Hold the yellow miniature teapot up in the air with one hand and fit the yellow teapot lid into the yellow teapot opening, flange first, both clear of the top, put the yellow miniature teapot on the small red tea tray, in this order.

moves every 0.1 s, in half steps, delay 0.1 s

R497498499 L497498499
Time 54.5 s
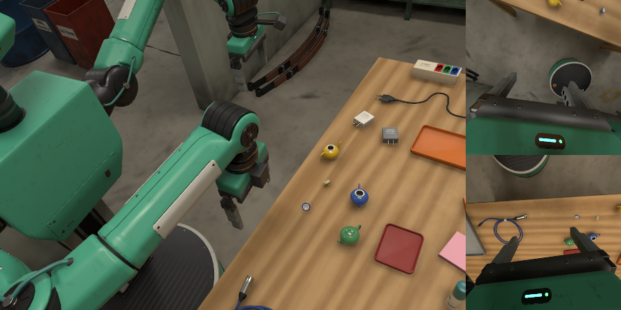C547 R477655355499600499549501587110e412610289 L481647450499600500450499413110e428590526

hold
L499500503
L500502506497498499500
L504504509496496500500
L507508512494496500500
L510512513492496501500
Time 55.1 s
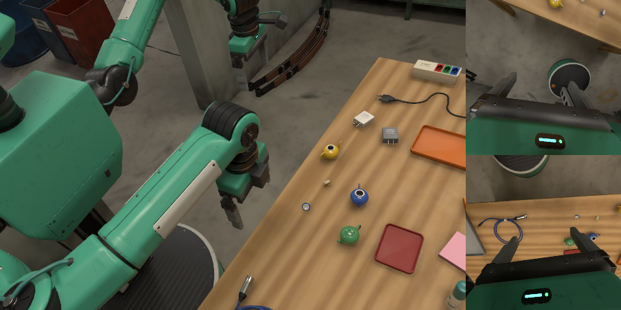C547 R477655355499600499549501587110e412610289 L482648451499600497452497412110e428592528

L512518515490496502500e504542516
L514522514488496502500e505550518
L518528512489496504500e510554515
L519532510489498504500e512558515
L519538505486498503500e515566511
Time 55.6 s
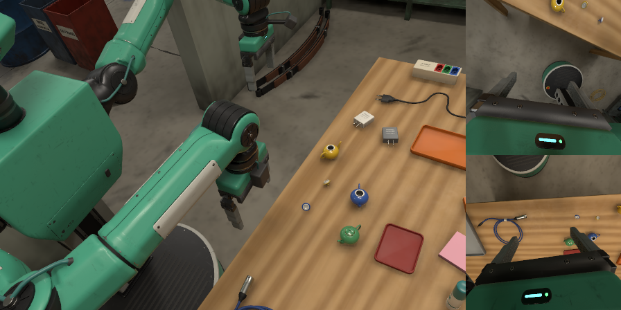C547 R477655356499600499549501587110e412610289 L487655455496599487455487411110e428603532

L521542498486500503500e519572510
L522546489487502505500e529574502
L523548481487504505500e535574495
L523550472487506505500e539578491
L526550462489508504500e547572482
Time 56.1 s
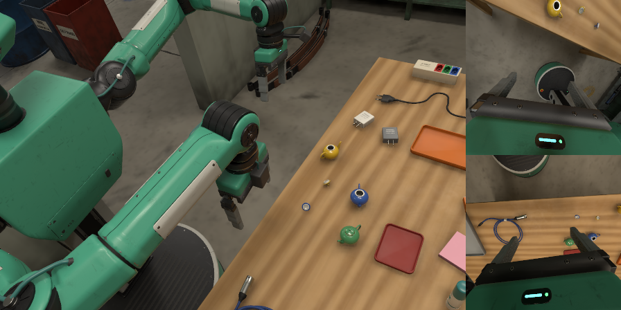C547 R477655355499600499549501587110e412610289 L494667452491596474455473415110e433620534

L526550451491512504500e554566473
L523548444493514503500e558560467
L523542437494516502500e561550459
L525536430497516499500e565540451
L522530425501518497500e567524446
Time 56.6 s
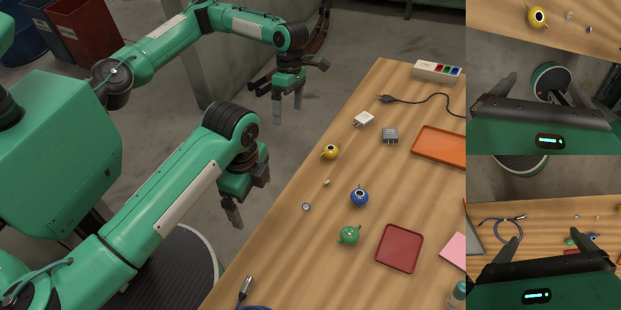C547 R477655355499600499549501587110e412610289 L501680438484594469446465423110e446636526

L522526425503520497500e566516442
L521518426504520494500e561506442
L520514430506520493500e560496438
L522506434509520490500e558488435
L521502438511520489500e553480437
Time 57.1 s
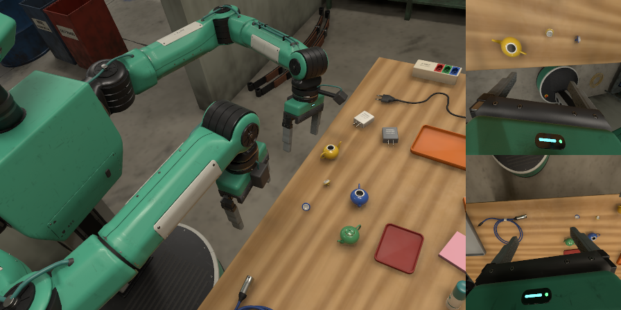C547 R477655355499600499549501587110e412610289 L507686419482595476432470433110e463639511

L520498445511518489500e547472439
L521492453513516489500e540468444
Re504502505 L521488460512514487500e535466446
L519486465512514487500e528462451
L519486471513512489500e526464451
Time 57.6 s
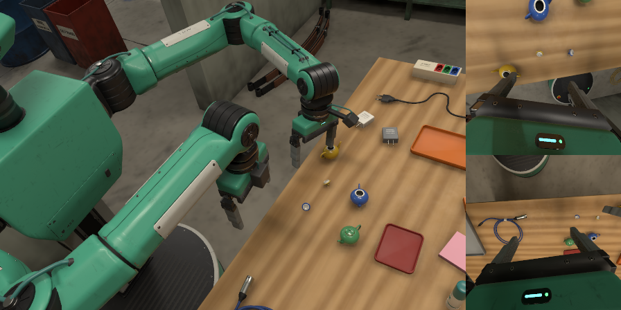C547 R477655355499600499549501587110e412610289 L513685406490599489420485442110e474632496

L517484478511510489500e519466460
L515484483509508490500e515470466
L512486487509506490500e511474472
L511486489508504493500e510478475
L506490493504502494500
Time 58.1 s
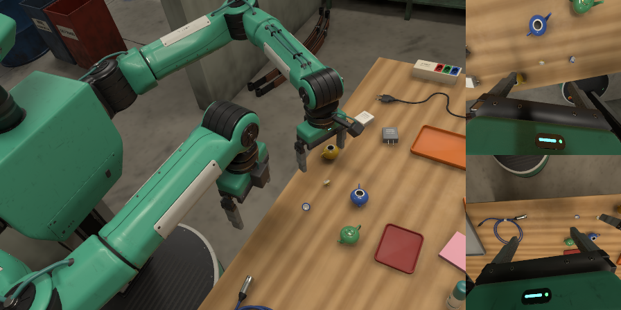C547 R477655355499600499549501587110e412610289 L518682401498600498414498448110e478623487

L503494497503502497500
hold
hold
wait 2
L496496500
L493496498
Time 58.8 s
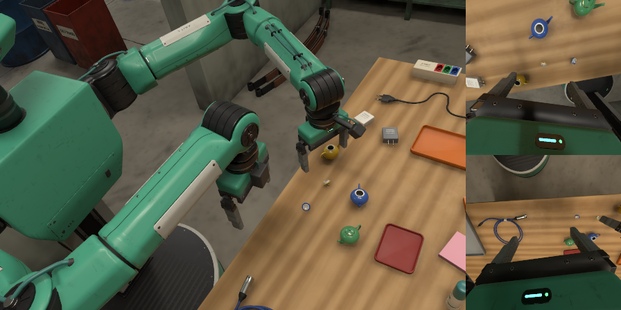C547 R477655355499600499549501587110e412610289 L519681400500600500414500449110e479621485

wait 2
L497496499
hold
R496498500500500500460 L497500499500500500460
R496498501503504501460 L497514499500500500460
R497498503504510505460 L498532501500500500460
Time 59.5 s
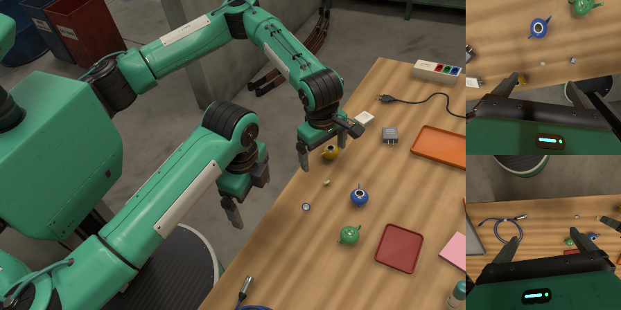C547 R476655356499600500549501587098e412610289 L518682400500600500414500449094e479621485

R500498504508518510460 L498560501500500500460
R500498504509522512465 L500578500e504524494
R500498504508520510500 L497570499
R497498503505514509500 L497544499
R496498501504508505500 L496520500
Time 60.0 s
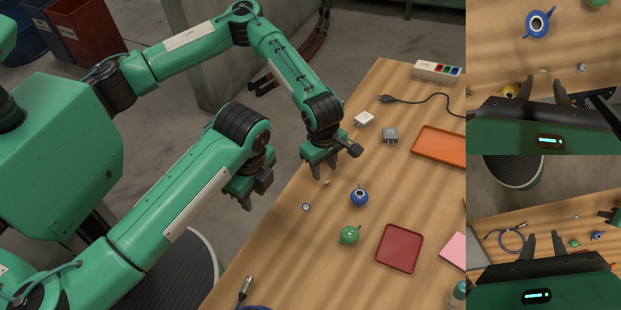C547 R477655357491599507563500578034e413612291 L518698400499600500414500449043e480626484

hold
L497498499
hold
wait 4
R496498500
R493496498
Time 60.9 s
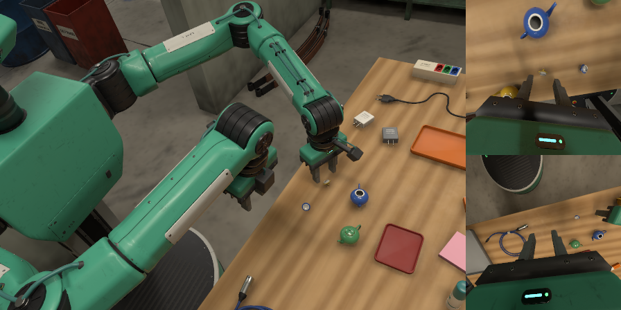C547 R477655357490599508564500577034e413613291 L518700400500600500414500449043e480627484

hold
hold
hold
L497504499
L499510498499502498500
L499518498
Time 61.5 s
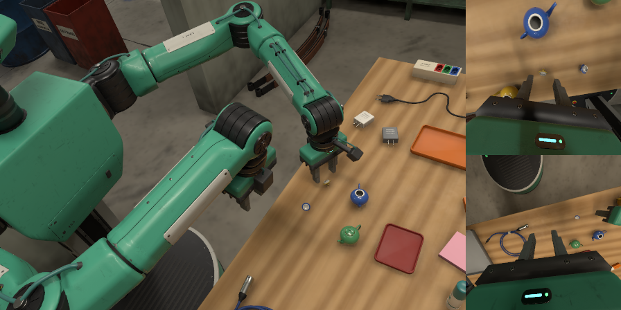C547 R476655357490599508564500577034e413613290 L518700400500600500414500449043e480628483

L500522500
L500524500
L499520498
L499514498
L499508498
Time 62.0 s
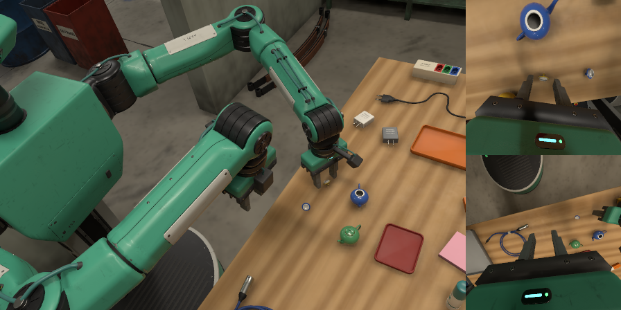C547 R476655357490599508564500577034e413613290 L519706400500600500413500450043e480630483

hold
hold
hold
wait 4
L496498501500500500474
hold
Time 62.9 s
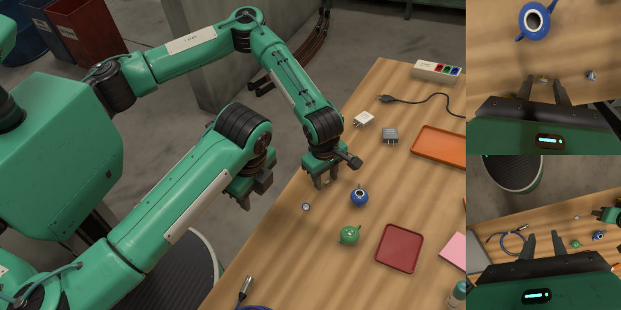C547 R476655357490599508564500577034e413613290 L519707400500600500414500450043e480631482

L497498499
hold
hold
L498498501500500500494
R498498501500502500500 L498494501
R498498501501506502500 L497486499497500499500
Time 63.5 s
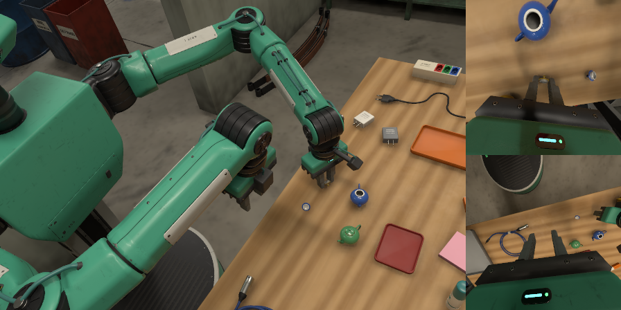C547 R476655357490599508564500577034e413613290 L519708400500600500413500450021e480631483

R501498502504512505500 L497474497492498497500
R503498503508518510500 L499460496485494495500
R506498504510524513500 L500450494477490492500e482486537
R508498505513530516500 L502442493472488487500
R508498505513532516500 L501440491467486487500
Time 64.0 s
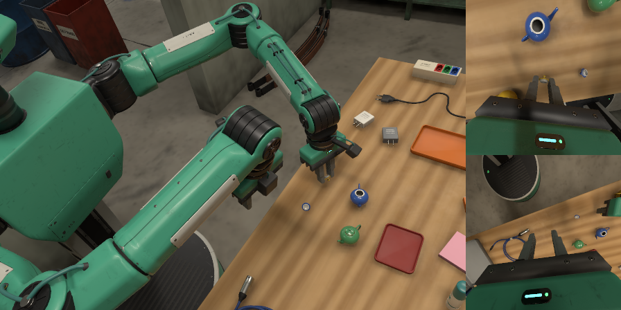C547 R478655358485598514574501567034e414614292 L519700399504599489416498446021e478629488

R508498505513532516500 L499444487465486488500
R511498506513532516500 L498450484465486486500
R511498506514534518500 L497454480466486485500
R511498506514534518500 L493456477466486485500
R511498506513534516500 L492458475465486486500
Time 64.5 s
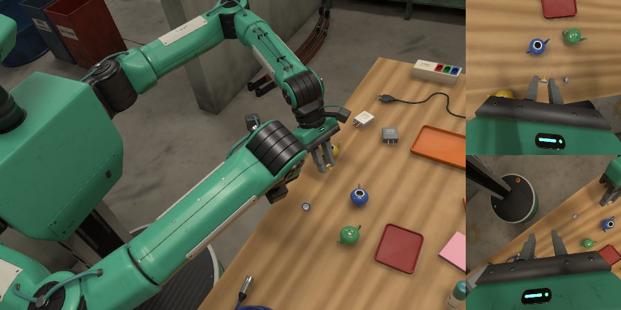C547 R481655360476592532590508543034e416619293 L520686396519590461423490438021e470629501

R511498506515532516500 L493458477465486486500
R513496506515532516500 L493458477465486488500
R513498506514532518500 L493458477465486486500
R513498506514534518500 L493458477465486486500
R514496508513534516500 L494460479466488485500
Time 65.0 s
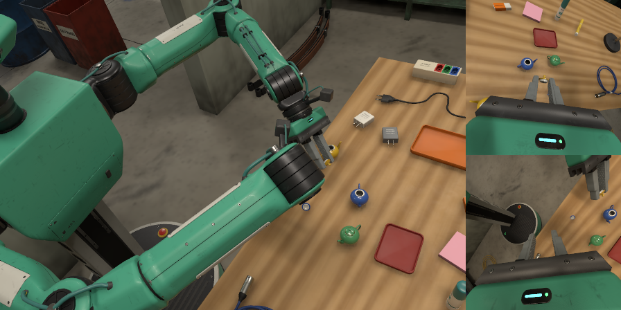C547 R485655361475583550597520516034e416624293 L518676390536571439430478433021e464631510

R515496505513534516500 L495460481467488487500e490502513
R515496505513532516500 L494464483472488489500
R513496506513532516500 L493474488479492491500
R515498505513532516500 L495484493487496494500
R515496505515534518500
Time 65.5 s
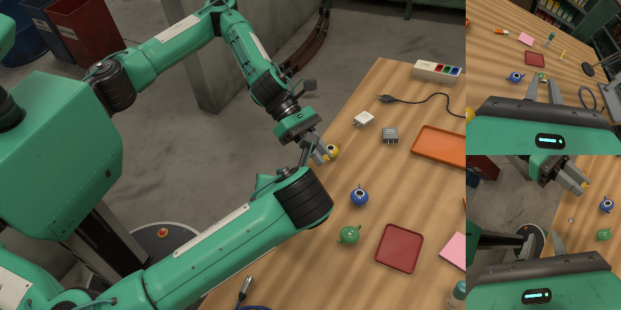C547 R490654363481572566593535489034e415629291 L517667385549549428434466433021e461633513

R517496504515534518500
R515496505513532516500
R517496504513532516500 L497498499
R517496504513534516500e492514486
R516498502514534518500e489510483
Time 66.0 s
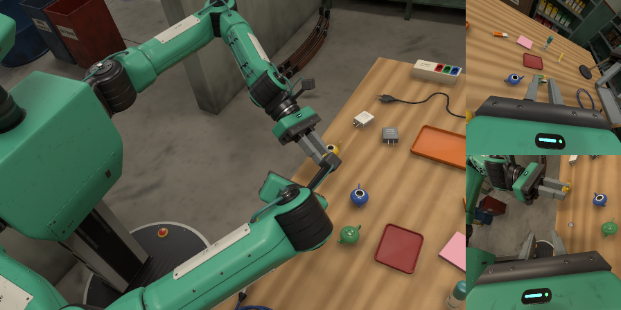C547 R495654365492561579580552468034e413634287 L518666385550547427434465433021e461633513

R516496502513534516500
R518496502515532516500
R519496504515532516500
R517496504514534518500
R518496502514534518500
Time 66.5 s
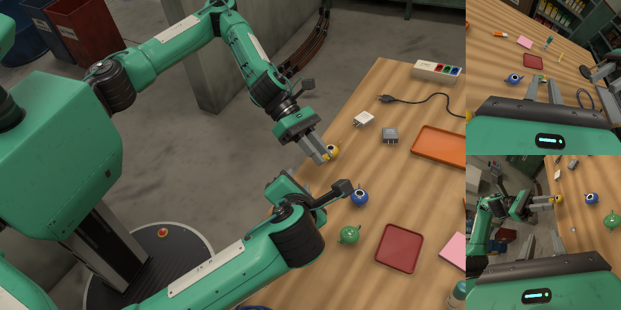C547 R501653366509550586558568455034e410637282 L518666385550547427434465433021e461633513

R517498500513532516500
R518498502513532516500
R517496500513534516500
R517496500513534516500
R517498500513532516500
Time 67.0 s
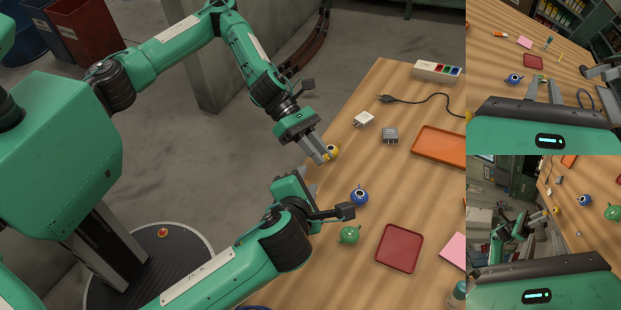C547 R506653366528543586530581450034e407638278 L518666385550547427434465433021e461633513

R519498499513532516500
R520502503513532516500
R521506511512528515500
R524514523509522512500
R528522534505516507500
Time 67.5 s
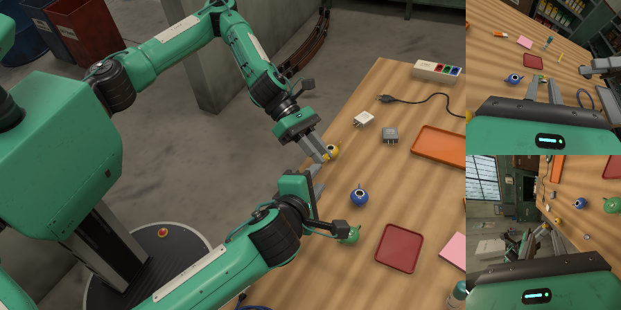C547 R512654367545539580503589455034e406635276 L518666385550547427434465433021e461633513

R527524537503510503500
R521522537
R514516525
R508508514
R502502506
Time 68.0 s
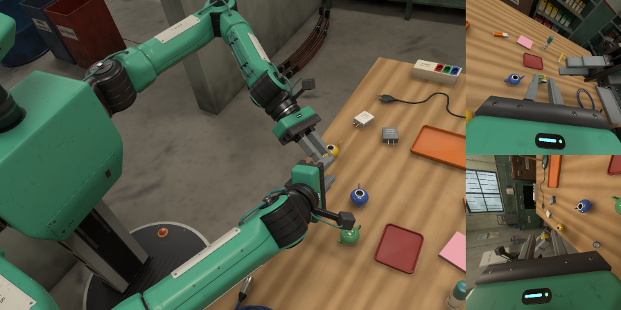C547 R519660376550538578496590457034e412636284 L518666385550547427434465433021e461633513

hold
hold
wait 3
R497498503
R499500509501498502500
R500504517501496502500
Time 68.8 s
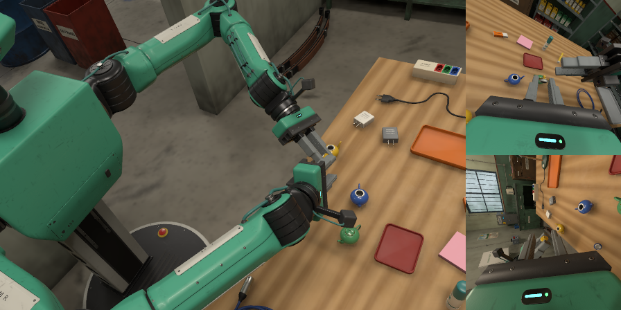C547 R520661378550538578497590457034e412636285 L518666385550547427434465433021e461633513

R502506523500494504500
R502508527500494504500
R503508525501494504500
R500508522501496502500
R498504516
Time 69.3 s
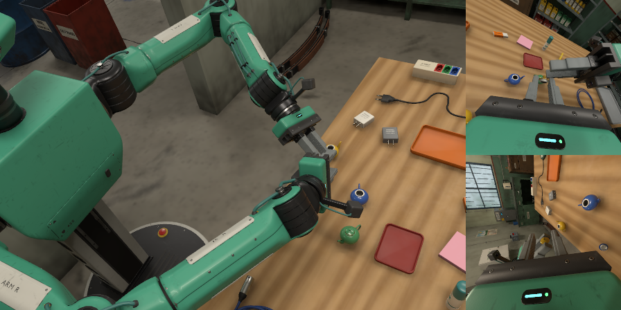C547 R521663384545540580495591458034e415639292 L518666385550547427434465433021e461633513

R497500510
R497500503500500500500
hold
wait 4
R496498501
hold
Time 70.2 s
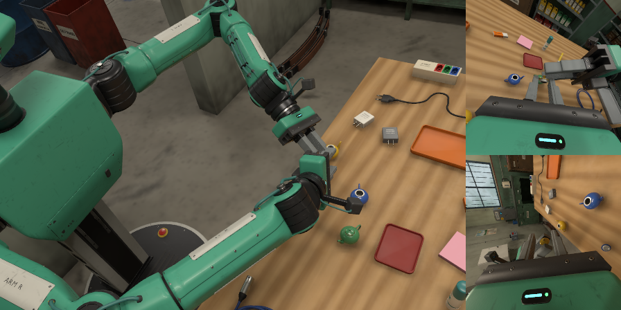C547 R521664386544540580495590457034e416639294 L518666385550547427434465433021e461633513

hold
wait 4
R498498501500500500466
hold
hold
hold
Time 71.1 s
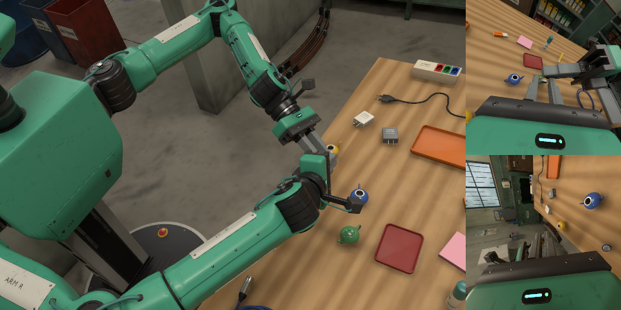C547 R521664386544540580495590457005e417639294 L518666385550547427434465433021e461633513

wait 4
L497498499500500500540
L497498499500500500540
L497498499500500500540
L497498499502500499526
hold
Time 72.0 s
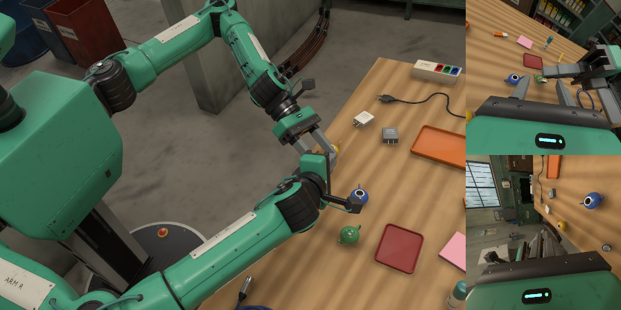C547 R521664386544540580495590457004e417639294 L518666385550547427434465433062e461633513

hold
R495496498 L494498502
R495494493499500498500 L488500507
R491490482498500494500 L482504515499498503500
R487482466495498491500 L481506522500496506500
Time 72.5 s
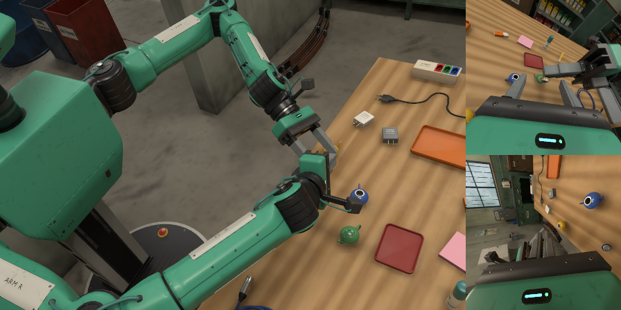C547 R521664386544540580496590457004e416639293 L517666386550547427434466433070e460633514

R482476453492496484500 L487510528503494514500
R482474449489496478500 L500512532507490523500
R485480456485496473500 L509516535509488529500
R492486469483494468500 L516516535510486532500
R495492482483494466500 L518516536511486534500
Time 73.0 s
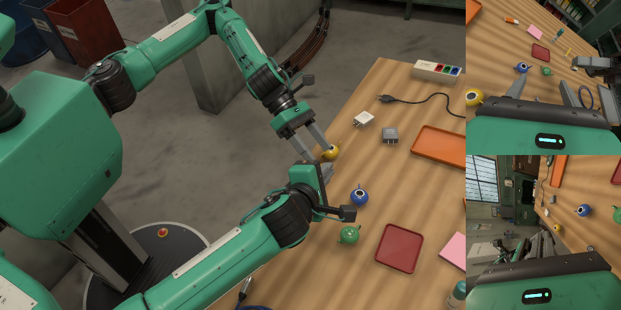C547 R518659375549540578511586450004e411637284 L516670393547558433445459427070e457632517

R498496488483494466500 L518514536510484537500
R498496488481496467500 L516514537510484537500
R499496487482496464500 L516512535511484534500
R498496488482494464500 L516514535511484534500
R498498490483494466500 L516514537511484534500
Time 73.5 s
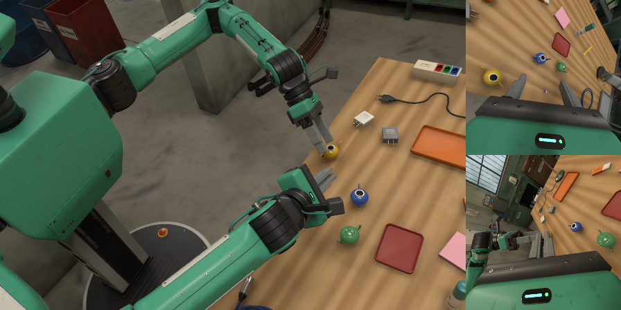C547 R518658371557536574538568437004e408638279 L521674403533577445471453417070e459631515

R498494490483494466500 L516514537511486534500
R498496490480494465500 L516512535511486534500
R498496488480496465500 L516512535511484534500
R498496488483496466500 L516512535509484535500e523492472
R498496488483494466500 L516510535509484535500
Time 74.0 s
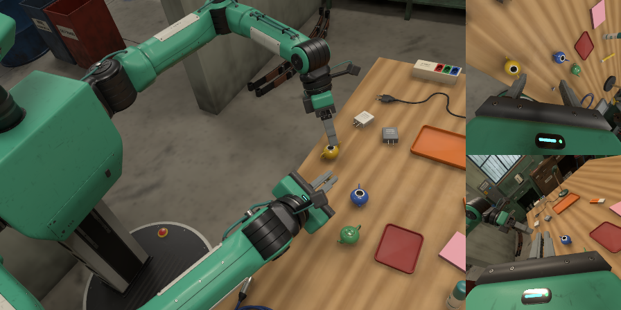C547 R518658368564530571559540430004e406642277 L526678413513589457497457410070e463630511

R496496491482494464500 L514510535511484534500
R496496491483494466500 L514510535511486534500
R497494493485496472500 L514510535511486534500
R497496493489498476500 L510512531511484534500
R498496494492498484500 L505516524511484534500
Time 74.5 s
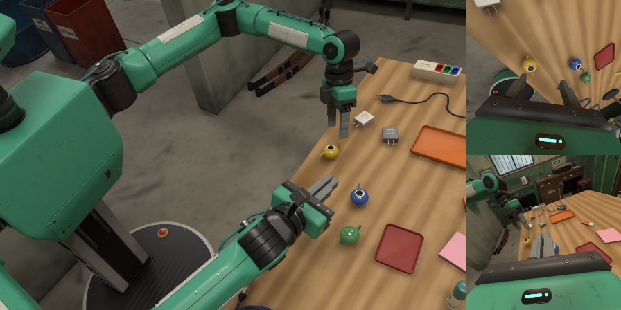C547 R518658366568522570570509430004e403649275 L531682422488593466522469408070e468629504

R497498497495498491500 L498522516511484534500
L490526506511484534500
L485530499511486534500e526510458
L483532496510486532500e528510455
L485526495508488527500
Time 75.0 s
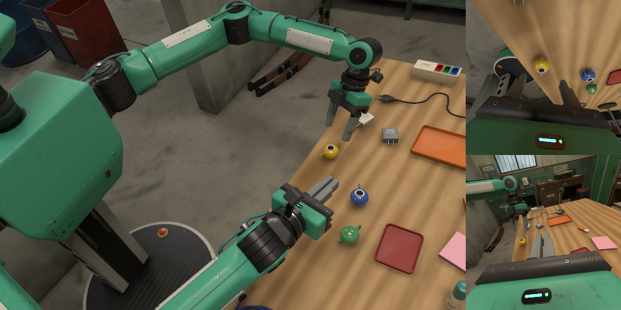C547 R519657365569520570572500430004e403652275 L531689426463588472542489410070e474632495

L488518496505492518500
L491508499504496509500
L494502500501498504500
hold
hold
